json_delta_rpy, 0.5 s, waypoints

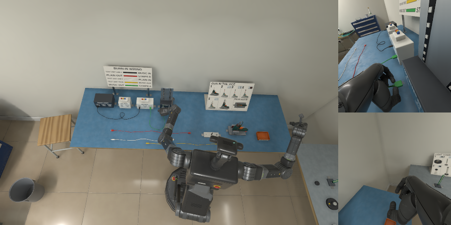R 459 -600 420, 63 13 -77, 19 -98 -1, 13, tips 18 27 106, 17 67 108, 6 44 74, -10 40 66, -22 39 60. L 565 424 32, 35 10 -93, 26 -97 0, 4, tips 18 -33 106, 18 -59 108, 6 -45 63, -10 -43 56, -22 -42 51. Base. Camera -375 279 1710, 49 4 -87, 18 -98 5

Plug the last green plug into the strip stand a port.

{"right": {"position": {"x": -0.6, "y": 0.1, "z": 0.2}, "thumb": {"thumb_x": -0.1, "thumb_y": -0.8, "thumb_z": -0.2}, "index": {"index_x": 0.0, "index_y": -0.1, "index_z": 0.4}, "middle": {"middle_x": -0.8, "middle_y": -0.4, "middle_z": -0.1}, "ring": {"ring_x": 0.0, "ring_y": 0.0, "ring_z": -0.6}, "little": {"little_x": 0.7, "little_y": 0.1, "little_z": -0.6}}, "left": {"position": {"x": 12.5, "y": 2.4, "z": 1.2}, "rotation": {"roll": 0.0, "pitch": 0.1, "yaw": 0.1}, "grip": 0.00, "thumb": {"thumb_x": 0.0, "thumb_y": -3.0, "thumb_z": -2.0}, "index": {"index_x": 0.5, "index_y": 5.2, "index_z": -3.0}, "middle": {"middle_x": 0.0, "middle_y": 0.8, "middle_z": 0.7}, "ring": {"ring_x": -0.2, "ring_y": 0.0, "ring_z": 0.1}, "little": {"little_x": 0.4, "little_y": 0.0, "little_z": 0.0}}, "base": {"forward": 0.0, "left": -0.1, "turn_left": 0.0}}
